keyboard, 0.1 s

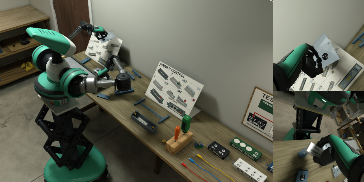R -232 1219 1634, 12 99 -3, -99 12 -7, 35, tips 15 21 124, 24 71 125, 6 71 125, -10 43 56, -22 42 51. L -274 1067 2077, 24 94 26, -88 32 -34, 10, tips 17 -29 108, 18 -63 108, 6 -45 63, -10 -43 56, -22 -42 51. Base. Camera 2232, 1 62 78, 100 -2 0

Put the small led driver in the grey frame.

R> a6 f1 w8 e4 x15 L> x10
